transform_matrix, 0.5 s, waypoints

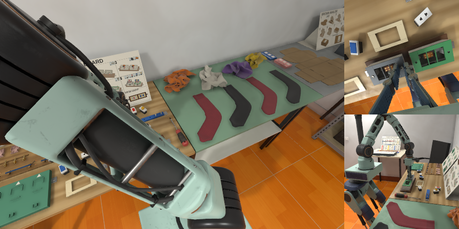R 372 146 72, 0 0 -100, -4 -100 0, 15. Base. Camera -8 106 687, 60 -25 -76, -38 -93 0
matrix: 0.999 -0.036 0.001 0.372 -0.036 -0.999 0.004 0.146 0.001 -0.004 -1.000 0.072; gripper: 0.015
base: 0.000 0.000 0.000

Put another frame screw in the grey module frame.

matrix: 0.813 0.582 -0.002 0.371 0.582 -0.813 0.002 0.147 -0.001 -0.003 -1.000 0.075; gripper: 0.016
